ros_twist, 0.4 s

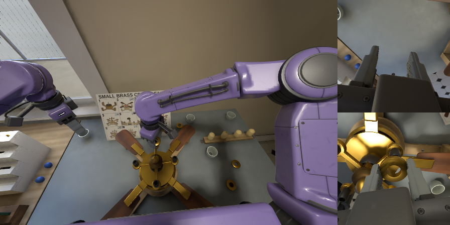R 366 32 233, 0 -1 -100, 87 -49 0, 42. L 411 331 309, 0 0 -100, -70 -72 0, 49. Base. Camera 129 -5 672, 66 -6 -75, -9 -100 0

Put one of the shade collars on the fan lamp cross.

right_twist: {linear: {x: 0.001, y: 0.001, z: -0.002}, angular: {x: 0.00, y: 0.00, z: 0.00}}
right_gripper: {position: 0.032}
left_twist: {linear: {x: 0.000, y: 0.000, z: 0.000}, angular: {x: 0.00, y: 0.00, z: 0.00}}
left_gripper: {position: 0.049}
cmd_vel: {linear: {x: 0.000, y: 0.000}, angular: {z: 0.000}}
